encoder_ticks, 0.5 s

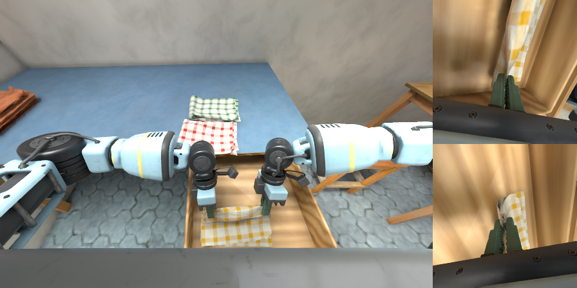R joints 118 38 -117 114 -73 70 156, 331 -158 744, -48 6 -88, -88 -4 48, 7. L joints 102 20 -97 105 98 -79 -3, 322 18 744, -46 -9 -88, -88 -5 47, 4. Torso joints 356. Base. Head 0 52. Camera 207 0 1250, 62 0 -78, 0 -100 0
3394,2479,721,3342,1214,2850,3827,7,3214,2277,941,3247,3162,1154,2013,4,356,0,0,2048,2047,2636

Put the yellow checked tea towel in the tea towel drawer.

3340,2428,726,3195,1214,2850,3739,6,3179,2251,936,3104,3151,1150,1898,0,356,0,0,2048,2046,2635
